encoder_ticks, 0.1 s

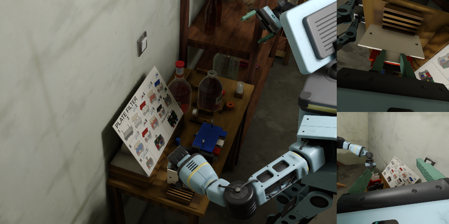R joints 59 59 -13 130 -79 47 -26, 393 -169 578, 47 88 -7, 81 -40 43, 110. L joints 79 62 -86 92 101 -65 -63, 460 328 146, 3 -39 -92, 100 6 0, 35. Torso joints 511. Base. Camera 67 1290 1544, 31 -64 -71, -90 -44 0
2714,2715,1897,3527,1150,2586,1753,110,2947,2756,1075,3093,3193,1307,1333,35,511,0,0,2048

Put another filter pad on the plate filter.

2713,2715,1896,3527,1150,2586,1752,110,2986,2774,1102,3122,3206,1250,1361,30,511,0,0,2048
